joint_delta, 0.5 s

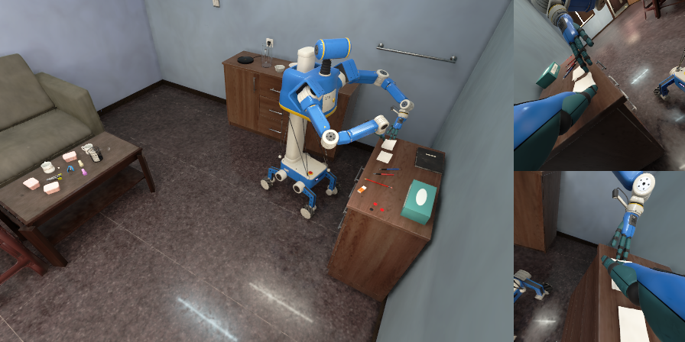R joints 54 31 -46 96 76 -84 -10, 498 9 323, -21 -16 -96, 23 95 -21, 29, tips 55 104 74, 27 143 97, 4 153 102. L joints 43 74 -54 95 110 -56 -53, 532 279 273, -4 3 -100, -32 95 4, 29, tips 55 -104 75, 26 -141 100, 4 -154 102. Torso joints 507. Base. Camera 998 -1588 1427, -52 52 -68, 71 71 1

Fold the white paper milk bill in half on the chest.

R496494494490494507494501t500500500i500499501m500501499 L507495490496486492510485t500500500i500497496m501509509 B500500500
